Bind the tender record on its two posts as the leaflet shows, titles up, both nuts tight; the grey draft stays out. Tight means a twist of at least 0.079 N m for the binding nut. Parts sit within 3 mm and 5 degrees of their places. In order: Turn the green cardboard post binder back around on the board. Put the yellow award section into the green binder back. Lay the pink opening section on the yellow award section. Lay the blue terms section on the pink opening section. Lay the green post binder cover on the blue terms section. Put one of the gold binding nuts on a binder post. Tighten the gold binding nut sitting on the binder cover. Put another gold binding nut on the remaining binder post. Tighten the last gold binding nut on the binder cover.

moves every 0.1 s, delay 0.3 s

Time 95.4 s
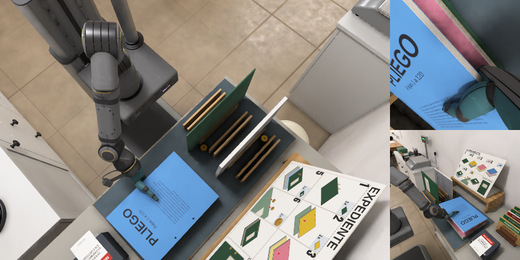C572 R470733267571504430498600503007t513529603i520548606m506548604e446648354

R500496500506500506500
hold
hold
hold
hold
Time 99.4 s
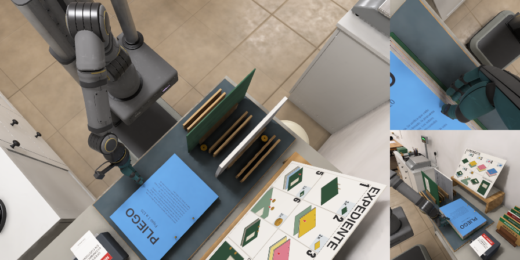C572 R455739281563548439466588533018t512524604i520555606m506555605e437644365

R495462506502475507500
R495457506503466509500
R496454505504459511500
R498453505504455512500
R501453505504452512500
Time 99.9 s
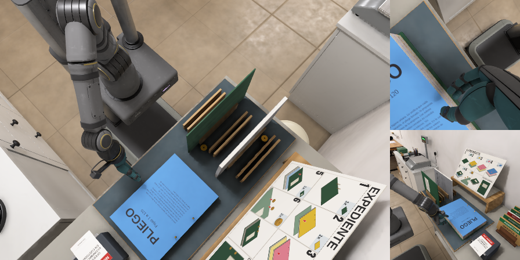C572 R454731283569550448459586529021t512522604i520556606m506557605e431643369

R504455506502452513500
R508458507500452513500
R512463509496452513500
R516467510493452513500
R519470512491452512500
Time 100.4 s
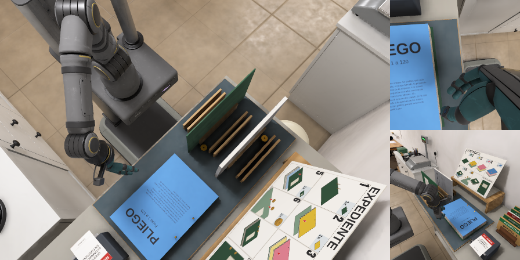C572 R453713287576565497435576498022t512522604i520556606m506557605e432644368

R521471513489452512500
R522472514488452512500
R522472514488453512500e484500509
R523472514488453512500
R523473515488453512500
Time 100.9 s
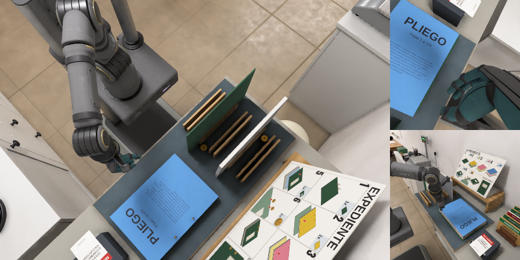C572 R458702292557576529438564455022t512522604i520556606m506557605e431643369

R527474517486453511500
R533476521484454509500
R543479527481456506500
R553482533477458502500
R563485539474459499500
